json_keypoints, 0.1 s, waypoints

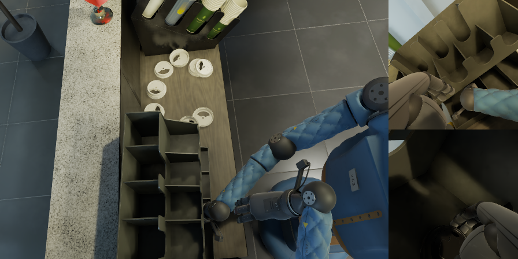R 656 0 20, 4 0 -100, 100 -5 4, 89, tips 16 -9 123, 28 96 125, 6 97 124, -16 90 121. L 432 4 349, 0 0 -100, -100 0 0, 96, tips 17 13 122, 29 -106 123, 6 -107 125, -18 -107 121. Camera 562 108 1230, 4 -38 -93, -99 8 -7
{"right": {"points": [651.0, -0.2, 139.5, 601.6, 2.3, 17.4, 710.1, -3.0, 21.8], "thumb": [16.1, -8.6, 122.8], "index": [28.1, 96.1, 124.8], "middle": [5.6, 97.0, 124.3], "ring": [-16.4, 89.8, 121.1]}, "left": {"points": [432.3, 3.6, 468.9, 374.1, 3.5, 349.0, 490.1, 3.7, 348.8], "thumb": [16.8, 12.6, 122.0], "index": [29.1, -106.0, 123.5], "middle": [5.6, -106.9, 124.6], "ring": [-18.0, -107.0, 121.0]}}

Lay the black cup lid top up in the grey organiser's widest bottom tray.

{"right": {"points": [649.4, 0.0, 139.2, 608.7, 1.9, 16.8, 703.2, -2.7, 21.9], "thumb": [16.5, -2.0, 124.3], "index": [27.6, 90.8, 125.2], "middle": [5.6, 94.8, 124.4], "ring": [-16.3, 89.9, 121.1]}, "left": {"points": [431.8, 2.6, 469.0, 373.7, 2.5, 349.1, 489.7, 2.6, 349.0]}}
